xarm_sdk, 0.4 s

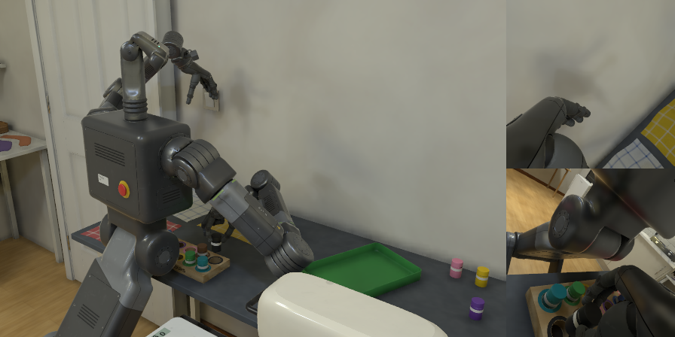R 165 -127 103, -19 16 -97, -72 65 25, 25, tips 15 27 124, 23 66 125, 6 68 125, -10 43 56, -22 42 51. L 418 202 445, 0 0 -100, -99 10 0, 96, tips 15 12 123, 21 -106 124, 4 -106 125, -13 -107 122, -28 -104 102. Base. Camera -760 -1121 831, 69 63 -35, 67 -74 0
right.set_servo_cartesian([165.0, -127.0, 102.9, 165.6, 0.0, -131.8])
right.set_gripper_position(224)
right.move_thumb(14.5, 26.8, 124.3)
right.move_index(23.3, 65.9, 124.8)
right.move_middle(5.8, 68.2, 124.8)
right.move_ring(-10.3, 43.1, 56.0)
right.move_little(-22.0, 42.1, 51.1)
left.set_servo_cartesian([418.4, 202.3, 444.6, 180.0, -0.1, -95.8])
left.set_gripper_position(850)
left.move_thumb(15.1, 12.0, 123.1)
left.move_index(21.1, -105.7, 124.2)
left.move_middle(4.0, -106.2, 125.3)
left.move_ring(-12.5, -106.9, 121.6)
left.move_little(-28.1, -104.4, 102.2)
base.move(0.0, 0.0, 0.0)

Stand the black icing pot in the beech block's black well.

right.set_servo_cartesian([159.1, -126.3, 82.7, 165.6, 0.0, -130.8])
right.set_gripper_position(92)
right.move_thumb(15.2, 42.9, 120.1)
right.move_index(22.4, 59.4, 123.0)
right.move_middle(5.7, 60.6, 122.1)
right.move_ring(-10.6, 42.6, 55.6)
right.move_little(-21.4, 41.3, 51.4)
left.set_servo_cartesian([418.5, 202.3, 444.5, 179.9, -0.1, -95.8])
